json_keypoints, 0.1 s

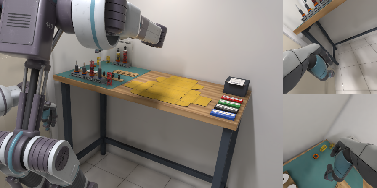R 840 101 965, -1 0 -100, 100 2 -1, 20, tips 24 30 133, 25 86 136, 9 54 93. L 273 169 688, 0 0 -100, -100 0 0, 20, tips 22 -38 153, 30 -78 154, 6 -78 154. Base. Camera -753 -479 1333, 92 16 -36, 19 -98 6
{"right": {"points": [841.4, 101.8, 1085.2, 820.3, 101.1, 965.4, 860.4, 101.9, 965.0], "thumb": [24.1, 29.8, 133.0], "index": [25.3, 86.2, 135.5], "middle": [8.5, 54.4, 92.8]}, "left": {"points": [273.3, 168.8, 808.0, 253.6, 169.1, 687.9, 293.2, 169.3, 688.0], "thumb": [21.5, -38.0, 153.3], "index": [29.7, -77.7, 154.4], "middle": [6.0, -78.4, 154.3]}, "base": [0.0, 0.0, 0.000]}

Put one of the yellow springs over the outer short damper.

{"right": {"points": [893.5, 111.8, 1071.9, 873.6, 110.8, 951.9, 913.5, 111.6, 951.9], "thumb": [24.1, 29.9, 133.8], "index": [25.3, 85.9, 135.5], "middle": [8.5, 54.2, 92.3]}, "left": {"points": [273.4, 168.8, 808.4, 253.4, 169.0, 688.4, 293.6, 169.1, 688.5], "thumb": [21.7, -37.7, 153.4], "index": [29.7, -78.4, 154.5], "middle": [6.0, -78.8, 154.4]}, "base": [0.1, 0.1, 0.000]}
